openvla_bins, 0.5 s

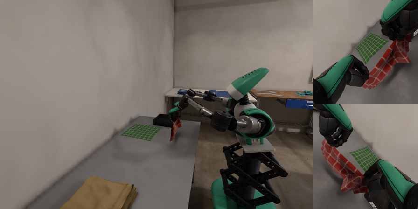R 191 85 1386, -4 96 28, -100 -4 -1, 0, tips 14 46 122, 17 59 126, 4 51 124, -13 49 122, -28 51 109. L 142 132 1235, 1 96 28, 84 15 -53, 0, tips 15 -46 122, 19 -57 125, 4 -53 124, -12 -51 122, -27 -52 110. Base. Camera 681, -1 -96 -29

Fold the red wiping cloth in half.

128 128 128 128 128 128 0 128 128 128 128 128 128 128 128 128 128 128 128 128 128 128 128 128 128 128 128 128 0 128 128 128 128 128 128 128 128 128 128 128 128 128 128 128 128 128 128
